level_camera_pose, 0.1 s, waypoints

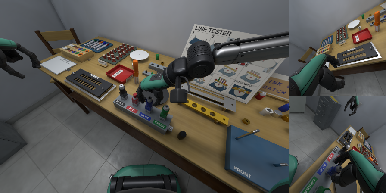R 20 310 225, 0 100 -1, -91 0 41, 35, tips 15 21 125, 24 72 125, 6 72 126, -10 40 66, -21 39 59. L -436 222 305, 0 100 0, -16 0 -99, 47, tips 15 -16 124, 24 -77 125, 7 -78 126, -10 -40 66, -21 -39 60. Base. Camera 428, 0 78 63, 100 -1 0
R505578306500600499409500541035t500500500i500500500m500500500r500500500l500500500 L391556326500600500484500401047t500500500i500500500m500500500r500500500l500500500 B500500500

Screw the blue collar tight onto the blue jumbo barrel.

R505578307500600499400500491035m500501500l501500500 L391555326500600500484500401047t500499499r500499499 B500500501
